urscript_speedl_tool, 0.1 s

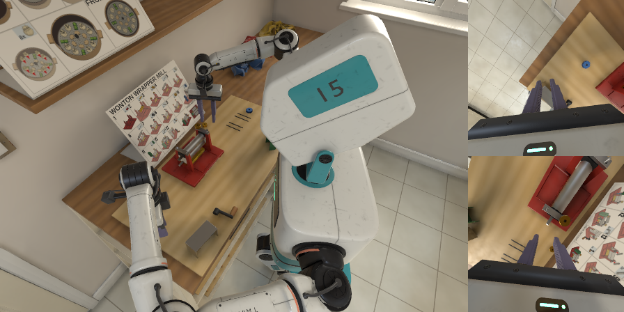R -113 775 861, 0 100 0, -99 0 11, 39. L -209 724 330, 0 100 0, -29 0 96, 22. Base. Camera 1773, 0 77 64, 100 0 0

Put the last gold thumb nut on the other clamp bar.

speedl(in_tool([-0.059, 0.011, 0.042, 0.00, 0.00, -1.36]), a=5) # right
rq_move(176) # right
speedl(in_tool([0.000, 0.000, 0.000, 0.00, 0.00, 0.00]), a=5) # left
rq_move(211) # left
set_base([0.000, 0.000, 0.00])
